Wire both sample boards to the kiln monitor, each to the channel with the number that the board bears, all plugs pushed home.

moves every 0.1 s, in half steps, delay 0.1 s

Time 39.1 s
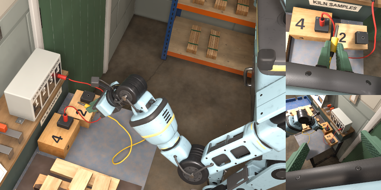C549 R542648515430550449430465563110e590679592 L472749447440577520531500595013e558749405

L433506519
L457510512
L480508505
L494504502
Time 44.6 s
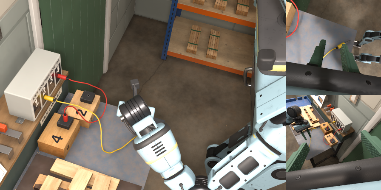C549 R542648515430550449430465563110e590679592 L520756445517581556596500471032e563746368

L536582500498542500500e503498488
L518576501498524500500e508508500
L506560502500510500500
L498534502
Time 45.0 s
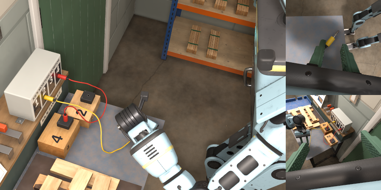C549 R542648515430550449430465563110e590679592 L527772445533581549584499446032e564746367

L500514500
L500504500
hold
hold
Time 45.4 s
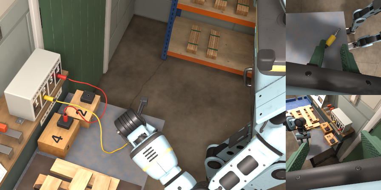C549 R542648515430550449430465563110e590679592 L527775445532581549584500445032e564747367

L502512506
L505524514
L509532516
L509532516
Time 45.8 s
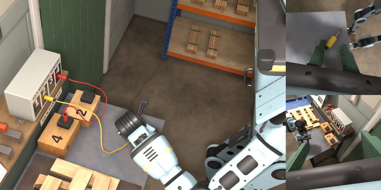C549 R542648515430550449430465563110e590679592 L528779448532581549584499445032e565748369

L507530512
L506526508
L504520506
L502514504
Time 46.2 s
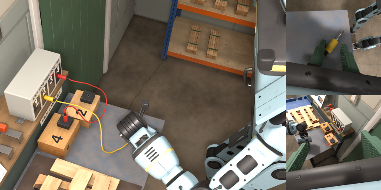C549 R542648515430550449430465563110e590679592 L529785450532581549584500445032e567750370

L502508502
hold
hold
L500500500500500500468
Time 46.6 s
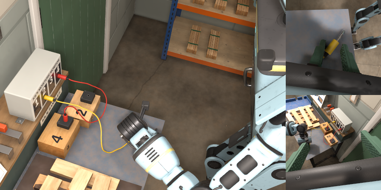C549 R542648515430550449430465563110e590679592 L529786450532581549584500445032e567751370

hold
hold
hold
hold
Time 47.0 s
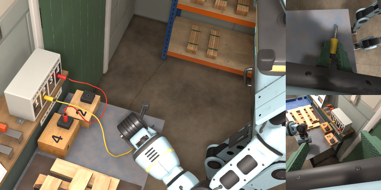C549 R542648515430550449430465563110e590679592 L529786450532581549584500445013e567751370

hold
hold
hold
L496480502
L492460508498502502500
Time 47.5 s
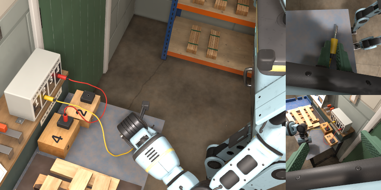C549 R542648515430550449430465563110e590679592 L529786450532581549584499445013e567750370

L483438519491506512500
L474426535481510523500
L462424548470516537500
L453432560464520546500e415436572
